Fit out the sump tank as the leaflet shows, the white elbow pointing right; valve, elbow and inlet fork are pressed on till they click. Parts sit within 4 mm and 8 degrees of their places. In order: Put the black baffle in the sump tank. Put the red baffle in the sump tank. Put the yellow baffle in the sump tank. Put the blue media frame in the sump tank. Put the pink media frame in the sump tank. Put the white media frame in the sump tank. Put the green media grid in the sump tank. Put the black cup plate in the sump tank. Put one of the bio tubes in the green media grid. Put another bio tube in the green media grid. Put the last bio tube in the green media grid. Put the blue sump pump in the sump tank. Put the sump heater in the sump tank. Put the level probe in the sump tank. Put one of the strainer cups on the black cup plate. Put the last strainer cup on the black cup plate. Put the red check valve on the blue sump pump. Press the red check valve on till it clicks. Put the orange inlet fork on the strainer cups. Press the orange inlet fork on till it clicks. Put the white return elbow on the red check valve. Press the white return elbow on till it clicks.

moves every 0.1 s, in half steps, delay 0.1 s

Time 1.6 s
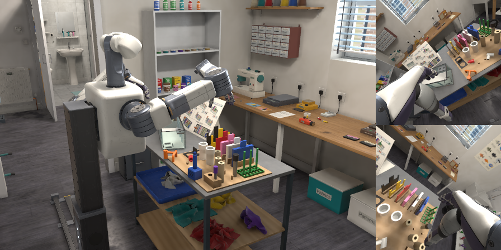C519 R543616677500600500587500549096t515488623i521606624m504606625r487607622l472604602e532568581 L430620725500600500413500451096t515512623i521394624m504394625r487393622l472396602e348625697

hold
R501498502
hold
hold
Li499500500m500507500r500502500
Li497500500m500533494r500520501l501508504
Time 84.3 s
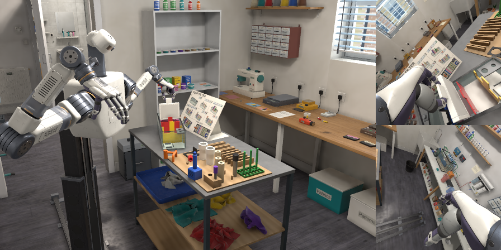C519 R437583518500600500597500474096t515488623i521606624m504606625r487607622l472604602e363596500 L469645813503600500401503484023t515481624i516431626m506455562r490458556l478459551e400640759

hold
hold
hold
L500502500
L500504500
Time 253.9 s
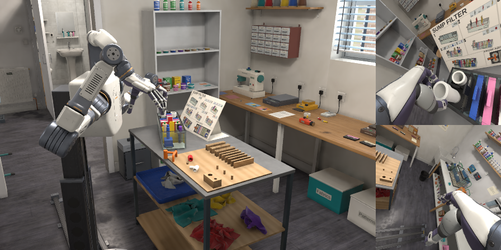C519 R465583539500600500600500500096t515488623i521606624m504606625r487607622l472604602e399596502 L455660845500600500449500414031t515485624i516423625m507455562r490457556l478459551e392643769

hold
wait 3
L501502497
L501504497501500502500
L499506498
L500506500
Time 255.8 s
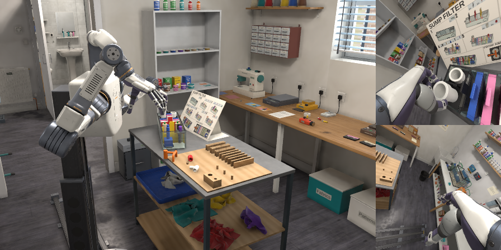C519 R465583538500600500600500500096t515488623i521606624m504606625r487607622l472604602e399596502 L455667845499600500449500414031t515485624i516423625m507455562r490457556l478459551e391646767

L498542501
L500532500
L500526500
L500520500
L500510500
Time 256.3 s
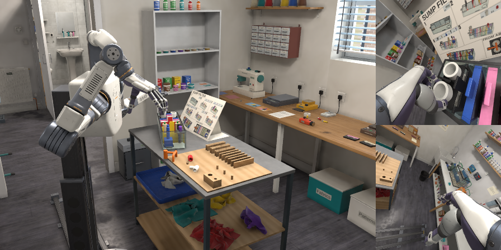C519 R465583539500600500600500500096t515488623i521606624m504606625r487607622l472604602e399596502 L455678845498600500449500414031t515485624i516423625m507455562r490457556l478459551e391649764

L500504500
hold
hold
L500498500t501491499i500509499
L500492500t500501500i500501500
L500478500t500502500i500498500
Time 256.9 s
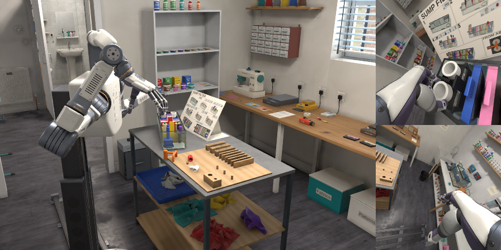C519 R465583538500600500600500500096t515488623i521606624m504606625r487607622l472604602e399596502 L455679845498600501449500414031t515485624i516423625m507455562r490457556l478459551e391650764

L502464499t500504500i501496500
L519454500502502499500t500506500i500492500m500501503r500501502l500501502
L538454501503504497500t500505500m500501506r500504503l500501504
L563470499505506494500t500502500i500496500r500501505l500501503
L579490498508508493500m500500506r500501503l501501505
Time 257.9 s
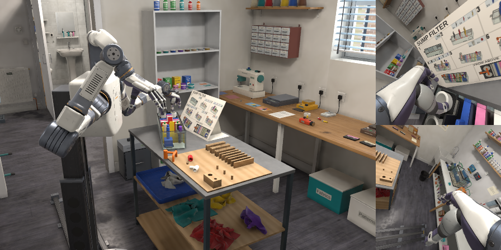C519 R465583538500600500600500500096t515488623i521606624m504606625r487607622l472604602e399596502 L479672845505600509442510419042t515492624i515414626m507456574r490459564l479461559e403645768

L500538500499500498500r500501501
L500528500
L500520500r500501501
L499512504
L498504507
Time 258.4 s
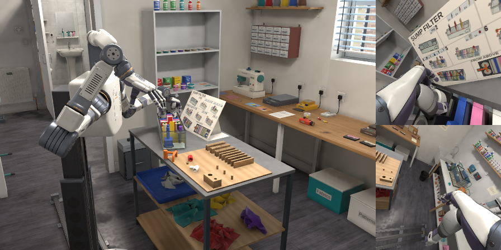C519 R465583539500600500600500500096t515488623i521606624m504606625r487607622l472604602e399596502 L480679845506599508442510419042t515492624i515414626m507456574r490459566l479461559e404648766

L498500507
L498500507
hold
hold
L501496496
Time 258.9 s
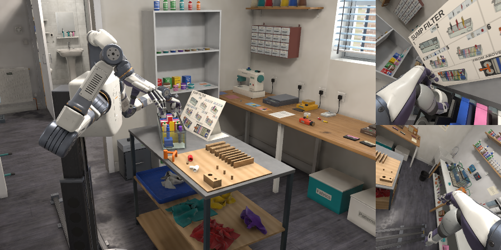C519 R465583539500600500600500500096t515488623i521606624m504606625r487607622l472604602e399596502 L479680847506599508442510419042t515492624i515414626m507456574r490460566l479461559e404647766

L501492491
L501482491
L501472496
L499468498e493488511
L499472498
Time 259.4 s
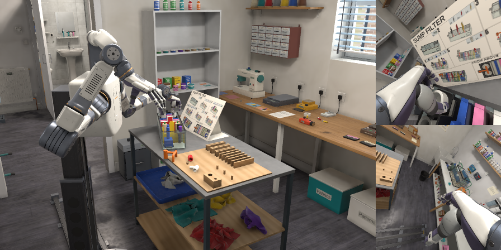C519 R465583538500600500600500500096t515488623i521606624m504606625r487607622l472604602e399596502 L480676846506599509442510419042t515492624i515414626m507456574r490460566l479461559e404647767

L500484500
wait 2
L502500499
hold
B501500501
B501499502
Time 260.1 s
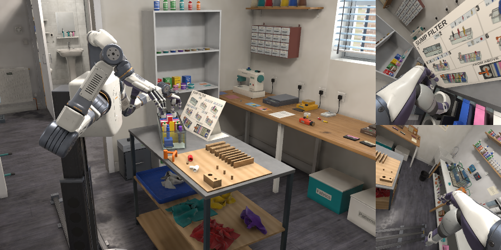C519 R465583539500600500600500500096t515488623i521606624m504606625r487607622l472604602e399596502 L480672845506599508442510419042t515492624i515414626m507456574r490460566l479461559e403645768

B500498503
B501498503
B502498504
B501498504
B501498505
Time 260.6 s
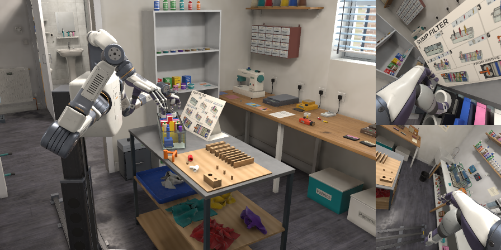C519 R466583538500600500600500502096t515488623i521606624m504606625r487607622l472604602e401596502 L478672845506599509443510418042t515492624i515414626m507456574r490460566l479461559e402645767

B502497506
B502496506
B502496506
Lt499501500 B502497507
Lt499503500 B502497508
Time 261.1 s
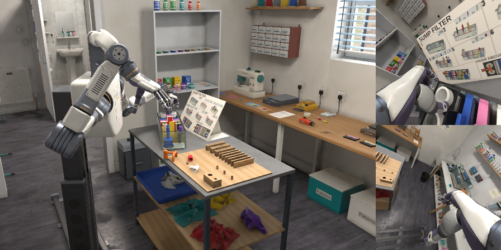C519 R469583539500600500600500503096t515488623i521606624m504606625r487607622l472604602e405596500 L475672846506599509445510417040t516490624i515414626m507456574r490460566l479461559e400645766

B502496508
B502495508
B502495508
B502495509
B502496509
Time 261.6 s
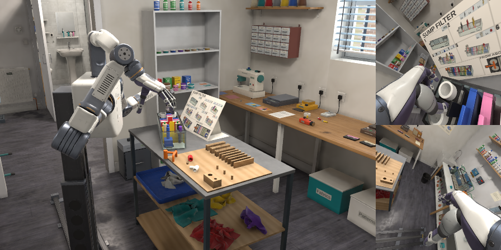C519 R474583539500600500600500507096t515488623i521606624m504606625r487607622l472604602e410596499 L470672846505599509448510415042t515492624i515414626m507456574r490460566l479461559e398645764

R501500502 B502496509
B502495509
B502495509
B502495508
B502496508
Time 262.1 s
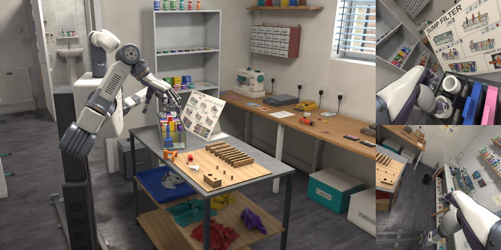C519 R478583540500600500600500510096t515488623i521606624m504606625r487607622l472604602e417596497 L464673847505599509450510414042t515492624i515414626m507456574r490460566l479461559e395645762

B502496508
B502496508
B502495507
B501496507
B501496507
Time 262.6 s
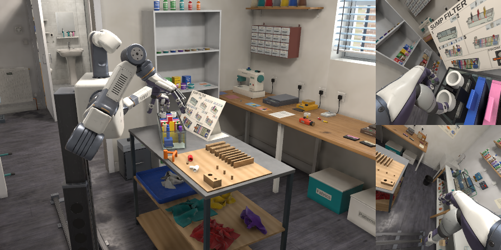C519 R483583540500600500599500513096t515488623i521606624m504606625r487607622l472604602e422596496 L459673847505599509453510412042t515492624i515414626m507456574r490460566l479461559e392645760

B502497506
B502497506
B500497505
B501497505
B501498504
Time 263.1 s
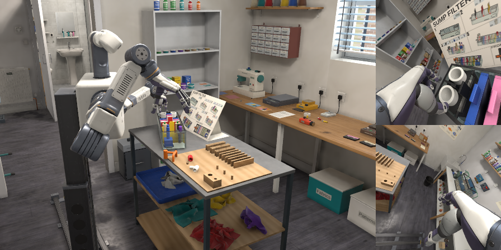C519 R486583541500600500599500515096t515488623i521606624m504606625r487607622l472604602e426596495 L455673846504599509455510411042t515492624i515414626m507456574r490460566l479461559e390645758

B500498503
B501499502
hold
B500500501
B500498503
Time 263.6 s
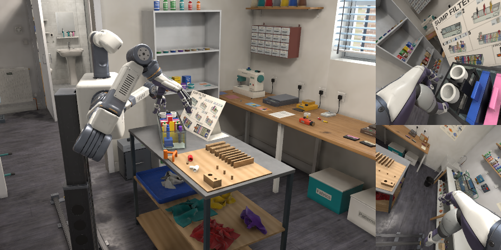C519 R488583541500600500599500517096t515488623i521606624m504606625r487607622l472604602e428596494 L453672846504599509456510411042t515492624i515414626m507456574r490460566l479461559e390645757

B502492514
B506484528
B507480536
B505483530
B502492514
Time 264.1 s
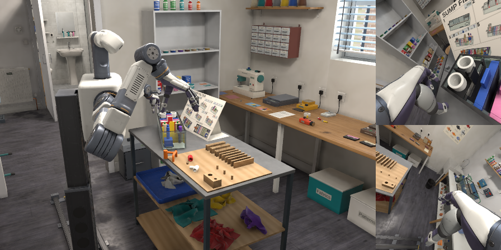C519 R496583543500600500597500523096t515488623i521606624m504606625r487607622l472604602e441596492 L440673845504599509463510408042t515492624i515414626m507456574r490460566l479461559e383645752

hold
hold
hold
hold
hold
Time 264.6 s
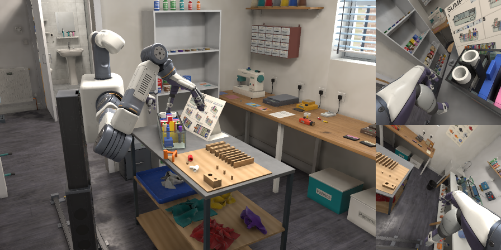C519 R499583544500600500597500526096t515488623i521606624m504606625r487607622l472604602e445596492 L436673844504599510465510407042t515492624i515414626m507456574r490460566l479461559e381645750

hold
hold
hold
hold
L505476494500502500500t500495500i500504500
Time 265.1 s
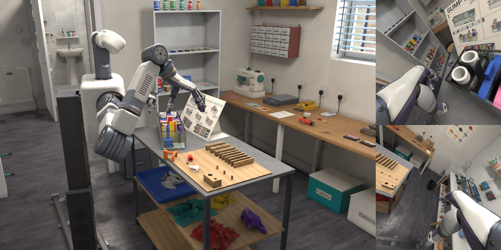C519 R499583543500600500597500526096t515488623i521606624m504606625r487607622l472604602e445596492 L436672844504599510465510407042t515492624i515414626m507456574r490460566l479461559e381645750

L511454482497504499500
L523460453495510497500i500504500
L536476423490518495500t500497500r500500499
L546492408487522494500t501491499i501508499m500500498r500500498l500500498
L550500406487524494500t501498500i501504500m499500500r500500499l500499500
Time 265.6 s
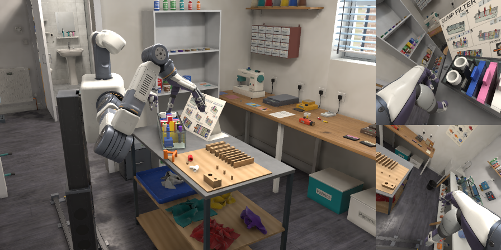C519 R499583543500600500597500526096t515488623i521606624m504606625r487607622l472604602e445596492 L441665834506600506458508410035t515487624i515419626m507456574r490460566l479461559e380646748

L551504404486524494500t500502500i500499500r500500501l500500501
L551502404486524494500
L551502402486526494500m500500501
L549500405487526492500
L551502404487524492500
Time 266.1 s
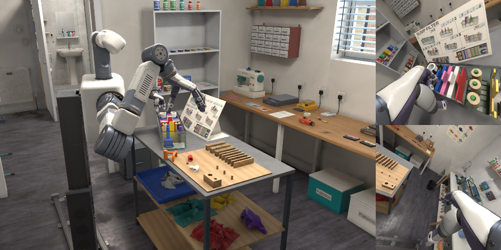C519 R500583543500600500597500526096t515488623i521606624m504606625r487607622l472604602e445596492 L454665810511599493441501419033t515486624i515420625m506456574r490460566l479461560e379653743

L551502404486524494500
L551502404486524494500
L551502404487524494500
L551502404487524492500
L549502405485524492500
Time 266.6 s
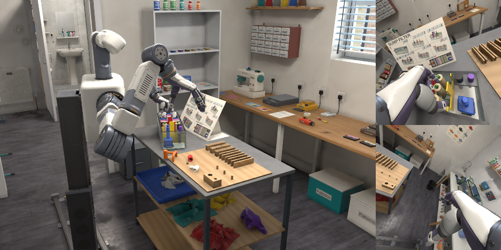C519 R500583543500600500597500526096t515488623i521606624m504606625r487607622l472604602e445596492 L469665780514596477422497437034t515487624i515420625m506456574r490460566l479461560e382658738

L551502402486524494500
L551502404487524494500
L553502403487524494500
L552502406487522494500
L552502406487522492500
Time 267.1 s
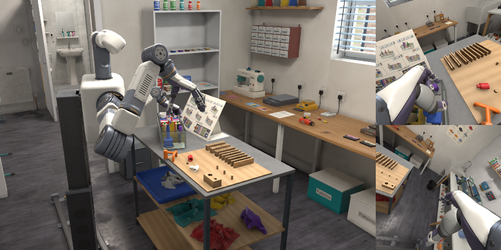C519 R499583543500600500597500526096t515488623i521606624m504606625r487607622l472604602e445596492 L483665753513592463410495457034t515487624i515420625m506456574r490460566l479461560e389662734

L550500406487524492500
L551502404487524494500
L550504406487524494500
L549514409487522494500
L545530416487520494500
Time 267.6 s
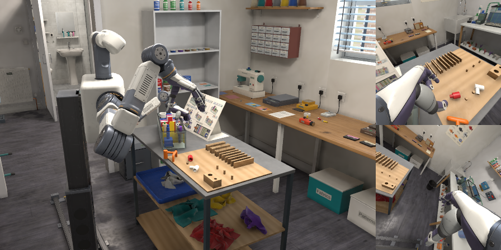C519 R499583543500600500597500526096t515488623i521606624m504606625r487607622l472604602e445596492 L496666729509587451403497476034t515487624i515420625m506456574r490460566l479461560e400666729

L533552439492514496500
L521572460495510497500e502520461
L510582480e490520463
L502582493
L500582500
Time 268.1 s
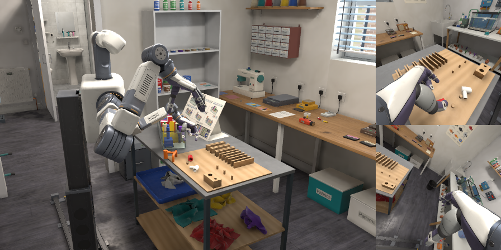C519 R500583543500600500597500526096t515488623i521606624m504606625r487607622l472604602e445596492 L505679711505582443400499491034t515487624i515420625m506456574r490460566l479461560e404671720

L499578503
L500566500
L500548500
L500524500
L498508501500500500500
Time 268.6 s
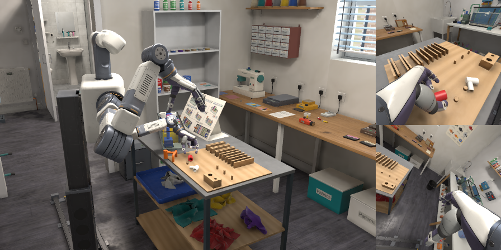C519 R500583543500600500597500526096t515488623i521606624m504606625r487607622l472604602e445596492 L505700711505582443400500491034t515487624i515420625m506456574r490460566l479461560e401673715

L500500500
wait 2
L500500500
L500502500t500494500i500505500
L501518502
L501534502i500505500
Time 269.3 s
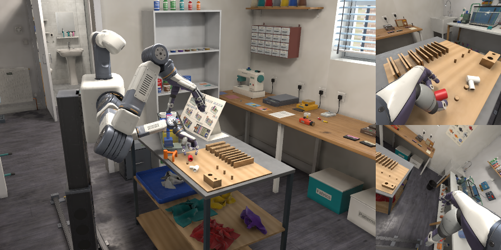C519 R499583543500600500597500526096t515488623i521606624m504606625r487607622l472604602e445596492 L505701711505582443400500491030t515484624i515422625m506456574r490460566l479461560e400673715

L501534502t500496500i500505500
L501528502t500497500i500505500
L500516500t500497500i500505500
Lt500496500i500505500
Li500505500
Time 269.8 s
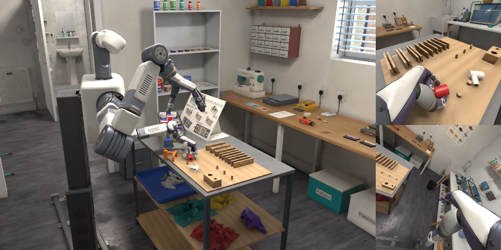C519 R500583543500600500597500526096t515488623i521606624m504606625r487607622l472604602e445596492 L505708711505582443400500491022t515479624i515428626m506456574r490460566l479461560e401674714

Lt500496500i500506500
Lt500496500i500506500
Lt500496500i500506500
Lt500496499i500505498r500500499l500500499
L498498501t501488497i502513496m500500497r500500497l500500498
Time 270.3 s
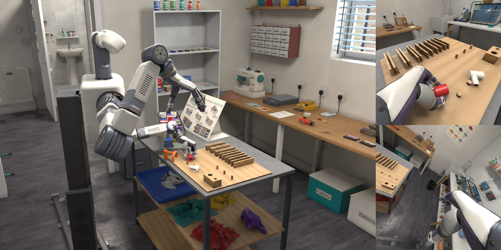C519 R499583543500600500597500526096t515488623i521606624m504606625r487607622l472604602e445596492 L505708711505582443400500491015t515475625i515434626m506456574r490460566l479461560e401674714

L499488503t501480494i503520493l501500497
L497474505503500501500t502478494i503520493m500500497r500500497
L493460511509500501500t502478494i503521493m500500497r500500497l501499497
L487448519518498503500m500500497r500500497e492494515
L479446528525496507500m500500497r500500497l500500498
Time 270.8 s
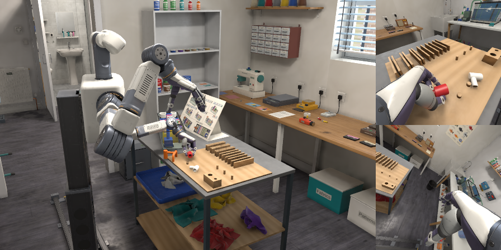C519 R500583543500600500597500526096t515488623i521606624m504606625r487607622l472604602e445596492 L504703713505584446400499491013t515474624i515436625m506456571r490460562l479461556e400673716

L477450533530494509500t502478493m500500497r500500497l500500498
L474456536532494509500
L474462538534494508500m500500497r500499497l500499498
L474464538535494510500
L474464538535494510500i504521492m500500497l500499498
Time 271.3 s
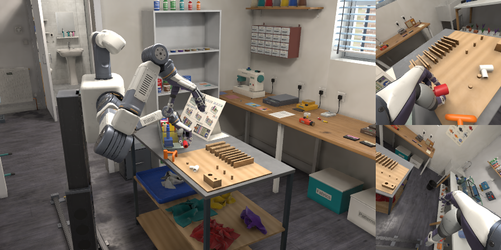C519 R499583543500600500597500526096t515488623i521606624m504606625r487607622l472604602e445596492 L497690724500597475401496484013t515474624i515436626m506456566r490459558l479460553e396670723

L474464538535496510500r499499499
L476464535533496511500
L474464538534494508500
L474466538534494508500m500499499r500498499l500499500
L474468538535494510500
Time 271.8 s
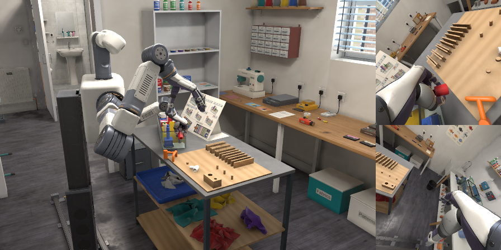C519 R500583543500600500597500526096t515488623i521606624m504606625r487607622l472604602e445596492 L489680735492599507403494477013t515474624i516436626m506456564r490458556l478459551e395664732

L474466538535494510500
L474466538535494510500
L474466538535494510500
L474468538533494511500
L474468538533494511500
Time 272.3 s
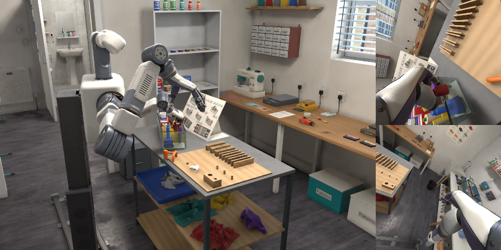C519 R500583543500600500597500526096t515488623i521606624m504606625r487607622l472604602e445596492 L482671747482591538405494469014t515474624i516436626m506455563r490457556l478458551e394658739

L474468538535494510500
L474470538534496508500
L474472538534496508500
L476478537532494509500
L477492534530494509500
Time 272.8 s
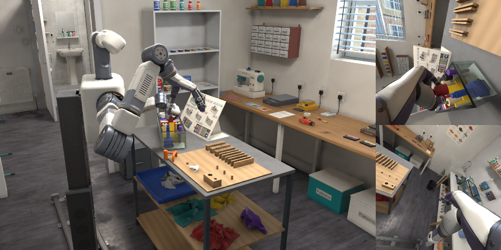C519 R499583543500600500597500526096t515488623i521606624m504606625r487607622l472604602e445596492 L474662758473573563407497463014t515474624i516436626m506455563r490457556l478458551e392651746

L480508529528496508500
L484526522521496506500
L490536516514498504500t503479494
L494532508
L499522503502500499500
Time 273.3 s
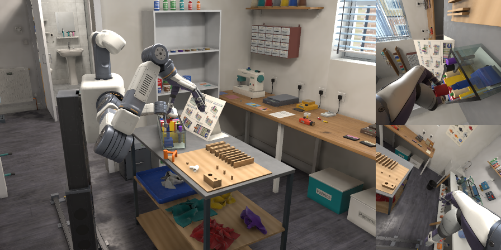C519 R499583543500600500597500526096t515488623i521606624m504606625r487607622l472604602e445596492 L470666765466557575409500459014t515474624i516436625m506455563r490457556l478458551e388649748

L500512500
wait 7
L499500498
hold
hold
hold
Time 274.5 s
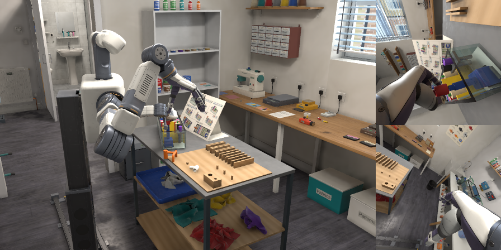C519 R499583543500600500597500526096t515488623i521606624m504606625r487607622l472604602e445596492 L470668765467557575409500459014t516474624i516436625m506455563r490457556l478458551e387649748

hold
L501502502503500501500
L499506503504500501500
L499506503504500501500
L498506501
L500508500
L500512500
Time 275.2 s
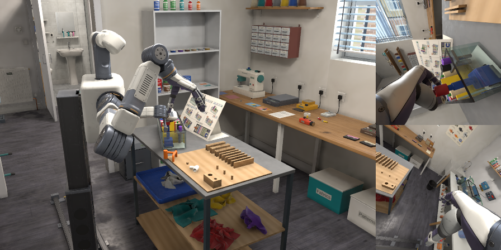C519 R499583543500600500597500526096t515488623i521606624m504606625r487607622l472604602e445596492 L469669766466555576409501459014t516474624i516436625m506455563r490457556l478458551e386649747

L500512500t503478493
L500512500
L500514500
L500516500
L500518500
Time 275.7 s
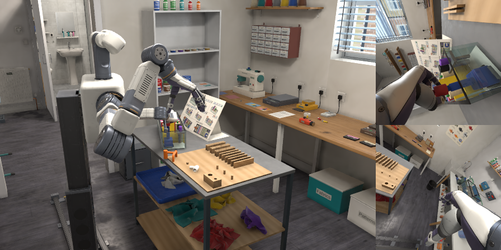C519 R499583543500600500597500526096t515488623i521606624m504606625r487607622l472604602e445596492 L469671766466555577409501459013t514474624i516436625m506455563r490457556l478458551e386650747

L500516500
Lt507479494
hold
L498512501
Lt510479494
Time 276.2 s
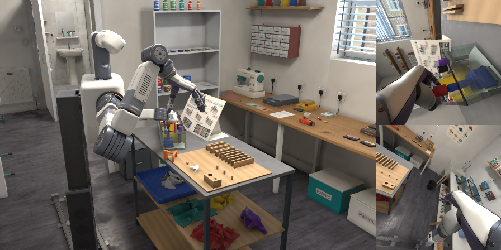C519 R499583543500600500597500526096t515488623i521606624m504606625r487607622l472604602e445596492 L470673766466555577409502459013t512473624i516435625m506455563r490457556l478458551e386651746

L501502502500500500500
hold
hold
hold
Li502520493
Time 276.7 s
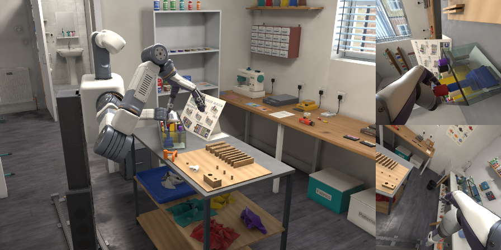C519 R499583543500600500597500526096t515488623i521606624m504606625r487607622l472604602e445596492 L470672766466555577409502459014t514474624i516436625m506455563r490457556l478458551e386650746

hold
L503502501t504488497i501511497
L501496502t500499500i501501500
L501492502497500499500t499502500i501498500
L499490503493500498500t499503500i501496500
